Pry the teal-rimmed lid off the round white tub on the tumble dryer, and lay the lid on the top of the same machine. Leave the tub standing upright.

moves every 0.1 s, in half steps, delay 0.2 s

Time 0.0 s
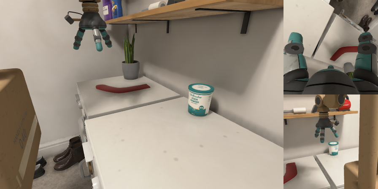C522 R451509416500600500457500590133t500420620i570540620m430540620e397393354

hold
R509510498500498498500
R524526492501494494500
R545542486502490490500
R562558481502486488500
R573564477503486486500
R580562474503484484500
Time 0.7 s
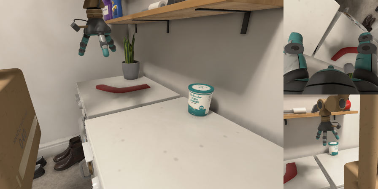C522 R458516414505600501452501588133t500420620i570540620m430540620e401395357

R582558472503484484500
R584554473501482484500
R588550475501482482500
R592546476503482482500
R593542478503482482500
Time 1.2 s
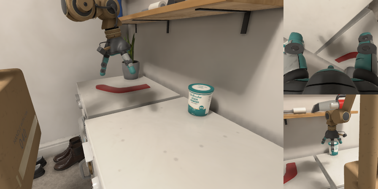C522 R480532407518598506439507579133t500420620i570540620m430540620e418403365

R595538481504482480500
R596534485503482482500
R599530490503484482500
R601526494503484484500
R602522498503486486500
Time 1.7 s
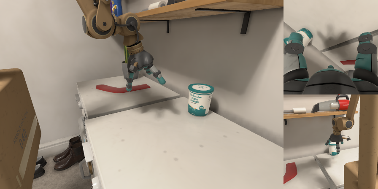C522 R505543403531594513428515568133t500420620i570540620m430540620e434415366

R603518503503488486500
R604516507502488488500
R606512511501492492500
R605508515
R594504519
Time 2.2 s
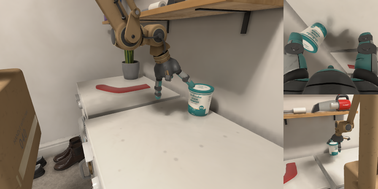C522 R533549403540590519422522559133t500420620i570540620m430540620e447428364

R578500520
R558498517
R537496511
R519496506
R508498503500500498500
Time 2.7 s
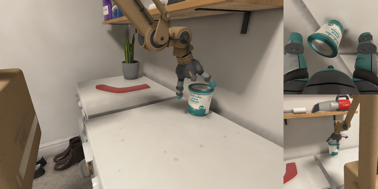C522 R554551407540590519422522559133t500420620i570540620m430540620e455441365

R502498502
hold
R500498500
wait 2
R509506506t500504500i497498500m503498500
R522516512t500505500i496498500m504498500
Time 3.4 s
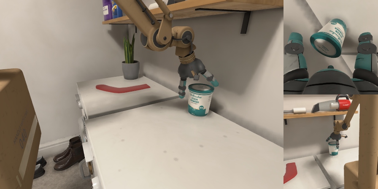C522 R556550408541589520422523559133t500420620i570540620m430540620e456442365

R530526516500500502500i496498500m504498500
R530530516497500506500t500504499i497498499m503498499
R524530513496500509500t500505501i493496502m507496502
R515530509494500511500t500501500i500500499m500500499
R508524503494500509500i500500499m500500499
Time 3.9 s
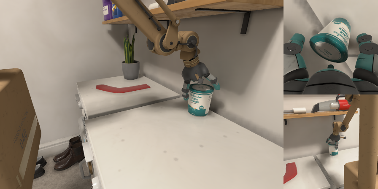C522 R562555411539590519422522558129t500425620i565537620m435537620e459451367

R502514502497500508500
R500506500497500506500
Ri501500500
hold
hold
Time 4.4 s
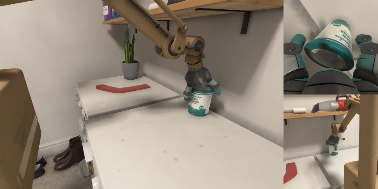C522 R564561412531594515420517558126t500426620i563536619m437536619e461461368

Rt500502500i497498500m503498500
Rt500505500i495497500m505497500
Rm505497500
Rt500504500i496497500m505497500
Rt500498500i495497500m505497500
Rm505497500
Ri495497500m501499500
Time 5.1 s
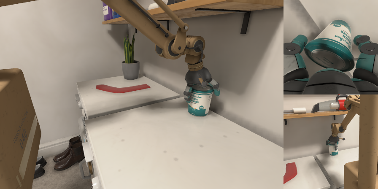C522 R564561412531594515420517557116t500431620i559534619m442534619e461461368

Ri495497500
Ri495497500
Rt500501500i498499500m503498500
Rt500508502i491495501m511494501
Rt500514502i483490499m519489500
Rt500517502i479488498m522487499
R498494498
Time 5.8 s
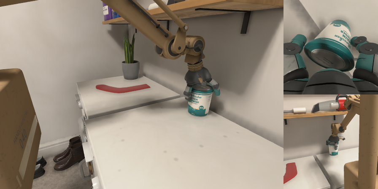C522 R564561412531594514420518557110t500429620i553531619m445532619e461461368

R496490497t500513501i479488497
R491486496
R487482494
hold
Ri483491497m520489498
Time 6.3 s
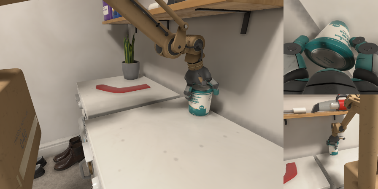C522 R563560412531594514420517557102t500434620i550529620m448530620e461459368

R498492500
hold
hold
hold
R496496497
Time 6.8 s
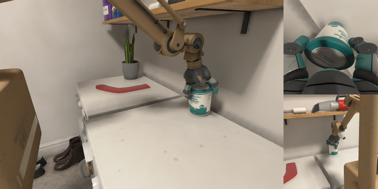C522 R562558411531594514420517557101t500434620i549528620m448530620e460457368

R479494490
R461490481
R438486470500500502500
R421486463499500504500
R414488460497500506500i482491497m516492498
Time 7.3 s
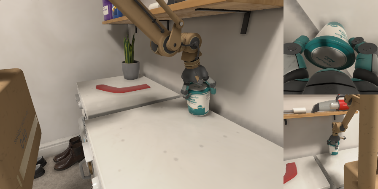C522 R558558409531594515420518557099t500434620i549528620m450529620e459452367

R412490457497500508500
R412494457496500509500
R412496457494500511500
R414496460494500511500i482490497m516492498
R416500460496500509500i482490497m516492498
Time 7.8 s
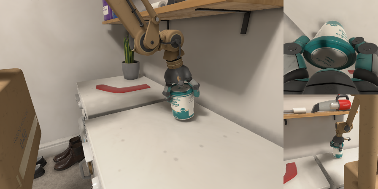C522 R536556399526596513419514557099t500435620i549529620m451528620e453436364

R423504464497500508500i482490497m517492498
R436506470497500506500i482490497m517492498
R453508477i482490497m517492498
R466510484i482490497m517492498
R481508490i482490497m517493498
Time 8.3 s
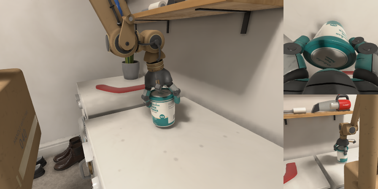C522 R517557390520598510419511557099t500435620i549529620m451528620e449428362

R491504496i482490497m517493498
R496500499i482490497m517493498
Ri482490497m517493498
Rm517493498
Rm517493498
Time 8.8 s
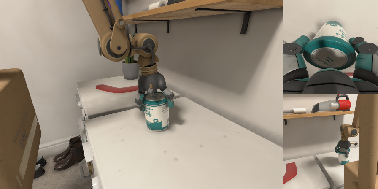C522 R511560387519598509419510557099t500435620i549529620m451528620e449428361

R500502500500500502500t500508501i486492498m513495499
R504504501499500506500t500503500i495497500m505498500
R510504500500500510500t500499500i501500500m500500501
R513504498500500512500m500500501
R511502498500500512500i501500500m499500500
R508496499496500511500t500500501
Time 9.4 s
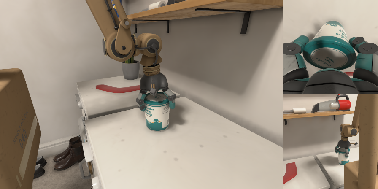C522 R512561387513599509418506557102t500433620i551529620m449529620e450429361

R504490499490500510500t500498500i502501500m498501499
R502486498488500512500t500493500i508505500m493504500
R502484498490500510500t500488499i515509499m485508499
R502488498493498507500t500491499i512507499m485509499
Rt500496499i507504499m492505499
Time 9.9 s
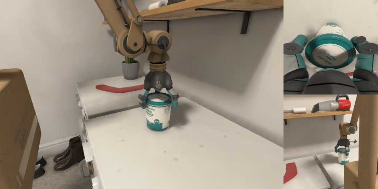C522 R514559386502600502418500557112t500429620i555532620m445532620e451431361

R498500500500500500500t500501500i502501500m498501500
R498500500t500502500
Ri498499500m502499500
Rt500504500i495497500m505497500
Rt500505500
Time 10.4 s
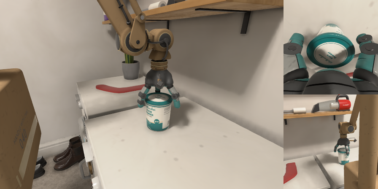C522 R514558386500600500417500556130t500423620i565537620m435538619e451431362

Ri496498500m505497500
Rt500504500i496498500m505497500
Rt500504500i496497500m505497500
Rt500504500i496497500m505497500
Rt500504500i496497500m505497500
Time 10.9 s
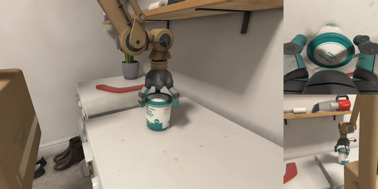C522 R514558386500600500417500556116t500429620i558534620m442534619e451431362

Rt500504500i496497500m505497500
Rt500504500i495497500m501500500
Rt500504500i499500500
Rt500499500m501499500
Rt500506500i490494500m511493500
Rt500514500i480489498m521488498
Rt500520499i474485496m527485496
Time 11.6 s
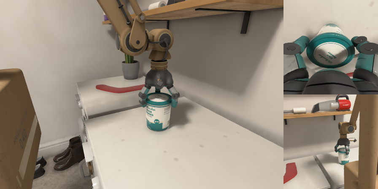C522 R514558386500600500417500556106t500435620i554531619m445532619e451431362

R500500500498500498500
R498500500495500493500
R498500500493500493500
R500500500495500493500
R502504500496500491500
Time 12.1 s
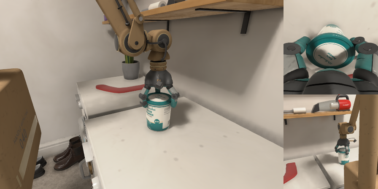C522 R514558386503600498418504556098t500438619i550529619m450529619e450431362

R500504498494500491500
hold
R502506498
hold
hold
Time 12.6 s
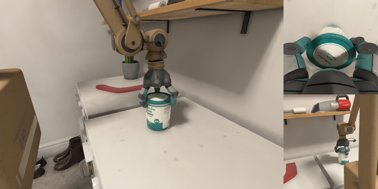C522 R513558386507600495418508556097t500439619i549528619m450529619e449430364

R502504500498500498500t500513500i484491498m518490498
R502502500500500500500t500504500i494497500m506496500
R502502498502500502500t500499500i500500501m500500501
R500500498502500502500i500500501m499500500
R498498500502500502500i500500501
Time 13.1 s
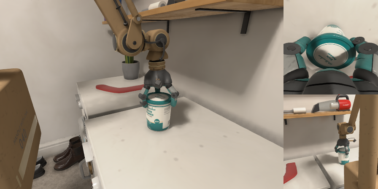C522 R514558386505600496418506556099t500438619i550529619m449529619e450431363

R498498500503500505500t500500501i500500499
R500496500503500505500t500498500i502501499m499501500
R500494500503500505500t500494500i507504499m494504500
R498490500t500492500i510506500m491505500
R498486500t500494500i507504500m493504500
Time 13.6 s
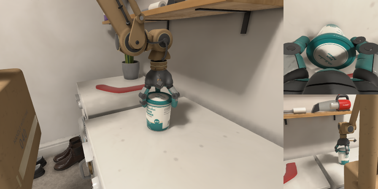C522 R514558386501600499417501556104t500435620i552530619m447531619e450431362

R500482500t500499500i503502500m497502500
R500484500t500502500
R500490500t500503500m501500500
hold
hold
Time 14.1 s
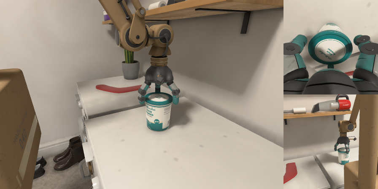C522 R514554386500600500417500556118t500430620i560534619m440535620e449429361

hold
Rt500502500i498499500m502499500
Rt500505500i495497500m505497500
Rt500505500
Rt500505500i496497500m504497500
Rt500505501i493496501m507496501
Rt500512501i485491501m515491501
R500498500t500516500i480488499m520488499
R500490500t500514500i483490500m518490500
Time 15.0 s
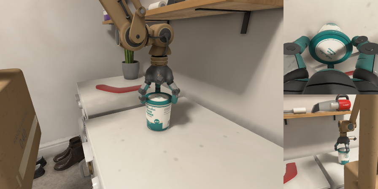C522 R514554386500600500417500556107t500436620i555532619m445532619e449428361

R498478500t500512500i485491500m516491500
R498462500t500511500i486492500m515491500
R500454500t500510500i487493500m514492500
R500468500t500509500i488493500m513492500
Rm512493500
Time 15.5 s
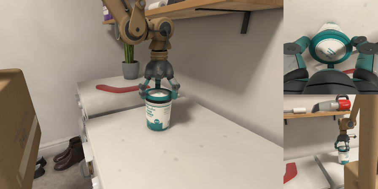C522 R514550386500600500417500556105t500437620i554531620m445532620e447425360

Ri489494500
R500500500t500509500
R501498496t500508500i490494500m511493500
R506496479m511493501
R514494458i491495501m510494501
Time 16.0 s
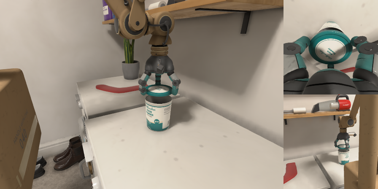C522 R514546386500600500417500556106t500437620i554531620m445532620e445423360

R523494431t500507501
R528496414m510494501
R532502404
R532508404t500510500i488493500m512492500
R531518408t500512501i486492500m515491500
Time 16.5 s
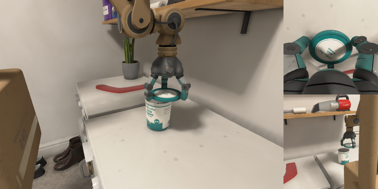C522 R519545370500600500417500556106t500436620i554531620m445532620e447422353

R528530412t500513500i485491499m516490499
R524550423t500512500
R519570440m515490500
R513586464t500511500i487492500m514491500
R507592483t500510500i488493500m513491500
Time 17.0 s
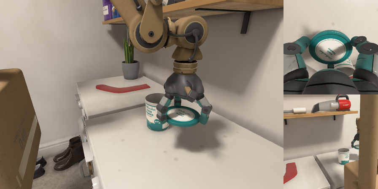C522 R527554347500600500417500556105t500437620i554531620m445532620e454429342

R501588494m512492500
R498578498t500509500i489494500m512492500
R500562500m511492500
R500546500m511492500
R500530500i490494500m511492500
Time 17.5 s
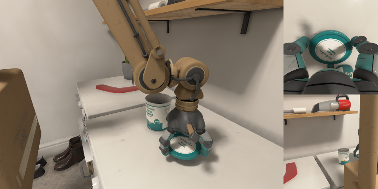C522 R528577344500600500417500556105t500437620i554531620m445532620e464447339

R498516500t500508500m510493500
R498506500t500508501m510493501
Rt500507501i491495501m510493501
Rm509493501
Rt500508500m510492500
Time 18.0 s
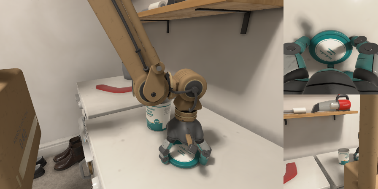C522 R528583344500600500417500556106t500437620i554531620m445532620e466453340

Rt500507500m509494500
R500500500t500502500i497498500m503498500
R500502500t500499500i500500499m499500500
Ri501500500
R500500500t500499500m499500500
R500494500t500499500i501501500
R500488502t500497500i503501500m497502500
R498490500t500492500i506504500m493504500
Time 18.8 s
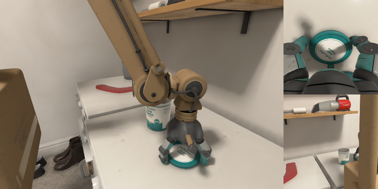C522 R528583344500600500417500556109t500435619i556532620m444533620e466454340

Rt500493500
R500498500t500496500m496502500
Rt500499500
Ri501501500
hold
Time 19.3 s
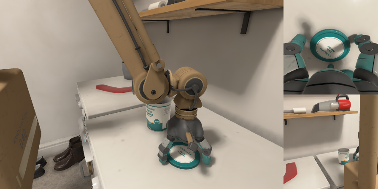C522 R528582344500600500417500556123t500428620i561535620m437536620e465452340

R500488500t500497500i503502500m497502500
R500466500
R498436502m498501500
R497412504
R496398509502500498500
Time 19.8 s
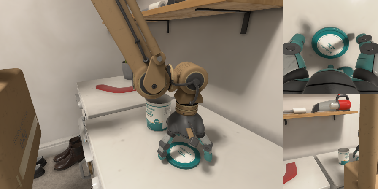C522 R528577344500600500417500556130t500425620i565537620m435538620e465449340

R493394517503500494500
R486402534504500491500
R480416553506500489500
R474438575506500489500
R469464590506500489500
